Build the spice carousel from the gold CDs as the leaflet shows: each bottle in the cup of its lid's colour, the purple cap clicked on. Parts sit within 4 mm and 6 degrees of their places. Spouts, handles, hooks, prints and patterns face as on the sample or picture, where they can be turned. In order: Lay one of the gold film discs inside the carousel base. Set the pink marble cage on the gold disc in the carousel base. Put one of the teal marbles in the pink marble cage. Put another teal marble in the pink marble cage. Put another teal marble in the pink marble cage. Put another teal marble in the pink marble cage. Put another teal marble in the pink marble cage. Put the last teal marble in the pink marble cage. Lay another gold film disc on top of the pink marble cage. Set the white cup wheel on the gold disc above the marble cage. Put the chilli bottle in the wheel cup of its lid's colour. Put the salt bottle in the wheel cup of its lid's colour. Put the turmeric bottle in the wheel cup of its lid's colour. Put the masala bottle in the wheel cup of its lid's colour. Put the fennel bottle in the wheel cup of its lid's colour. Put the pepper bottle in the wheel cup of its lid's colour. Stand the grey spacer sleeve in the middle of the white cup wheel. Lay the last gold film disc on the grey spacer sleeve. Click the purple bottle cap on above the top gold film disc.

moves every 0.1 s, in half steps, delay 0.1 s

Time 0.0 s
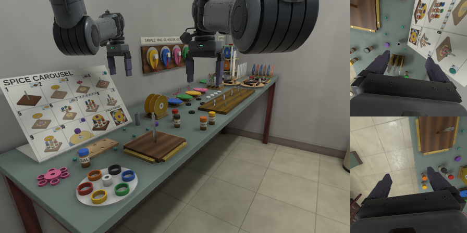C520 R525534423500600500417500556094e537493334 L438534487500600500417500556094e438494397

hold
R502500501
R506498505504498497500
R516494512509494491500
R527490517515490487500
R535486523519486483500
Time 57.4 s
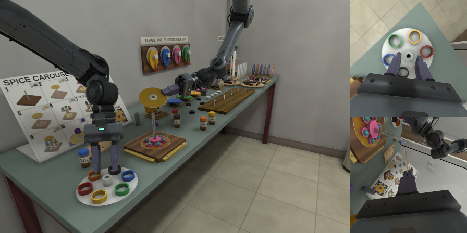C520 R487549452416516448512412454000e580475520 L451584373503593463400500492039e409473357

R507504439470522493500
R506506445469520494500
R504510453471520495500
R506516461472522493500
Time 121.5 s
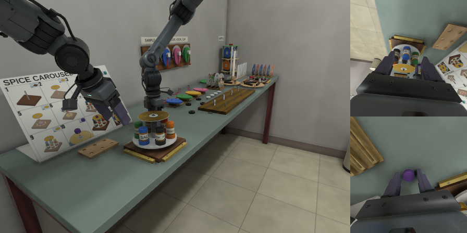C520 R474593481500600500564500423043e511468516 L457554396526589537418500557070e414458308

R500500500500500500460
R500500500500500500460
R500500500500500500460
hold
R500498500500500500461
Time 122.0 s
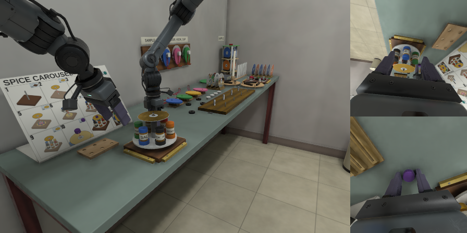C520 R474593481500600500564500423031e511468516 L457554396526589537418500557070e414458308

hold
R499496502
R500482500
R500462500
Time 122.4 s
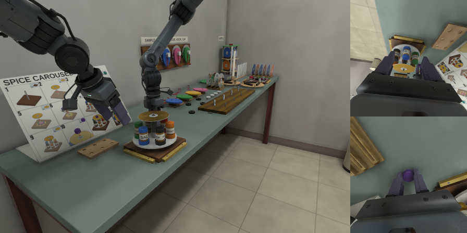C520 R474592481500600500564500423029e511468516 L457554396526589537418500557070e414458308

R500436496e501458521
R501414489
R503406475
R505408456
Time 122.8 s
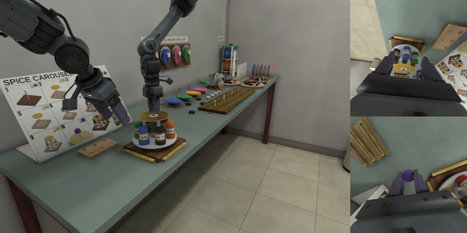C520 R474577480500600500564500423029e512460521 L457554396526589537418500557070e414458308

R506418436e475466497
R507432419e458476482
R509450407
R511464399
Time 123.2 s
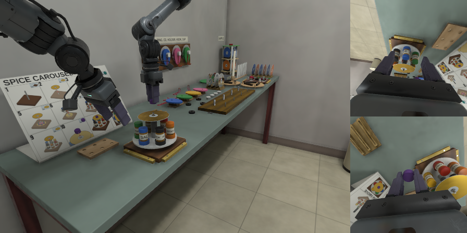C520 R476560465500600500564500423029e508452521 L457554396526589537418500557070e414458308

R511476394
R511484394
R509490398e438520426
R510496405e445520425
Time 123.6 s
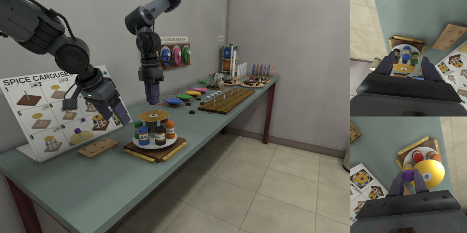C520 R478555442500600500564500423029e495455509 L457554396526589537418500557070e414458308

R508508433
R503516461
R501512485
hold
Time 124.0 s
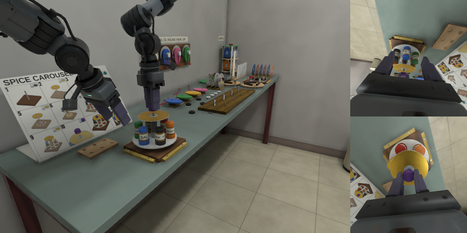C520 R480557429500600500564500423029e487460497 L457554396526589537418500557070e414458308

hold
hold
R502506501
R502512501503500499500
R500514500
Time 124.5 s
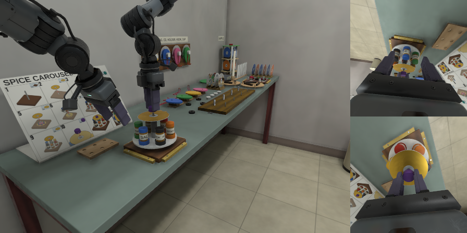C520 R480557429500600500564500423029e487461496 L457554396526589537418500557070e414458308

R500512500
R501508503
hold
hold
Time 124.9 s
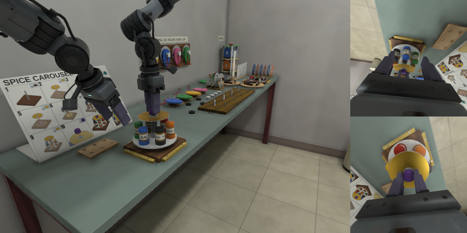C520 R480560429501600501564500423029e487462495 L457554396526589537418500557070e414458308

hold
R500504500
R500510500
R500512500
R500512500
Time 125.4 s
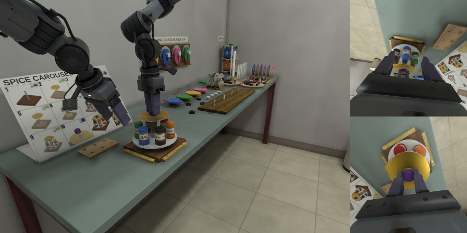C520 R480561429501600501564500423029e487463495 L457554396526589537418500557070e414458308

R500518500
R500522500
R500526500
R500530500
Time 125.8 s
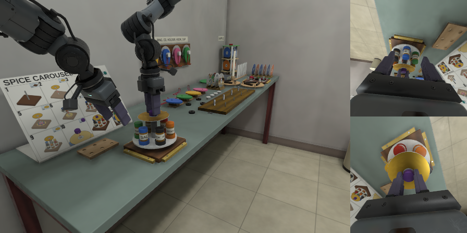C520 R480561429501600500564500423029e487463495 L457554396526589537418500557070e414458308

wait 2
R500526500
R500520500
R500514500
R500506500
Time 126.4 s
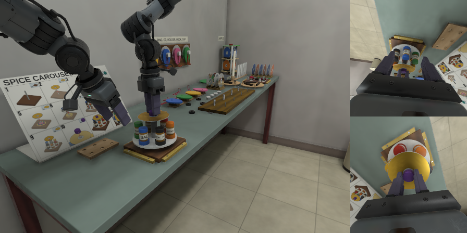C520 R480561429501600501564500423029e487463495 L457555396526589537418500557070e414458308

R500502500
R500496500
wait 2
R498498499
R498500499500500500510
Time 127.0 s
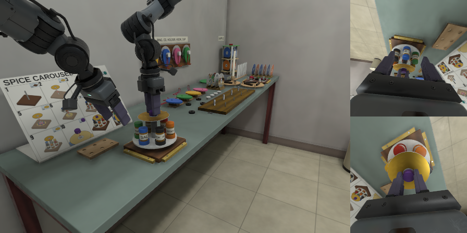C520 R480561429501600501564500423029e487463496 L457554396526589537418500557070e414458308

hold
hold
hold
R501498503
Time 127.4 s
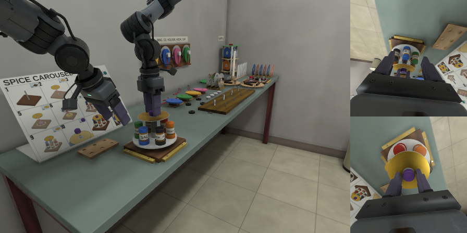C520 R480561429501600501564500423039e487463495 L457554396526589537418500557070e414458308

R503486504
R506474510496498503531e502476519
R522474533491492509500e533474560
R540480559484488515500e581480605
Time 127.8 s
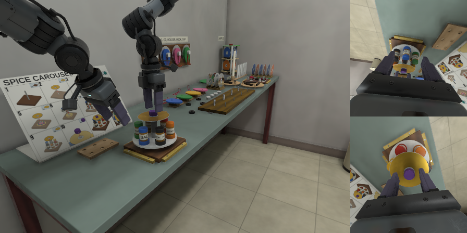C520 R481557430498600498565500424060e487461497 L457554396526589537418500557070e414458308

R553482574482486516500e620478626
R558482579482488516500e648472622
R555486575481488517500e667460606
R552490571481486517500e683460585
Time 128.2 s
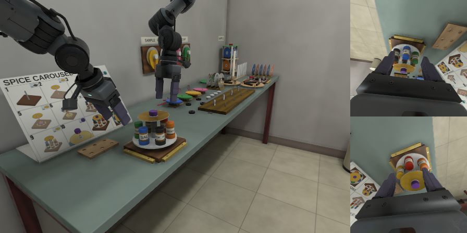C520 R492553446488598484572498431070e511455522 L457554396526589537418500557070e414458308

R545496564480486519500e698478554
R536504550477484520500e693496523
R524510534481486517500e643504502
R511512519488490512500e579508493
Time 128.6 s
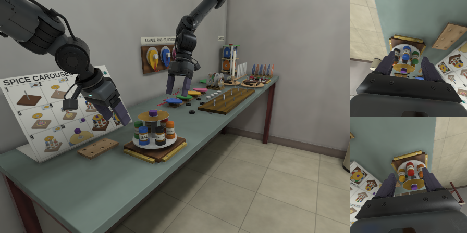C520 R501553459477592467580498440070e552450535 L457554396526589537418500557070e414458308

R503510508494494508500
hold
hold
hold
